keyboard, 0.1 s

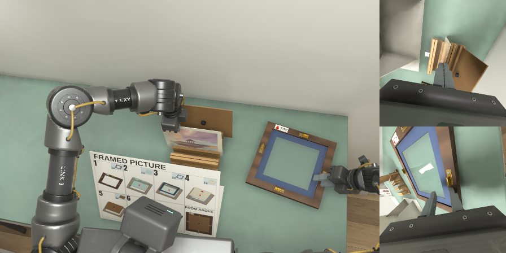R 331 1252 417, -59 77 25, 70 64 -30, 30. L -152 1085 564, 0 100 0, 19 0 98, 0. Camera 1295, -9 88 46, 100 10 0

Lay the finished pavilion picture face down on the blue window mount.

R> a2 r5 w1 i1 q1 L> r7
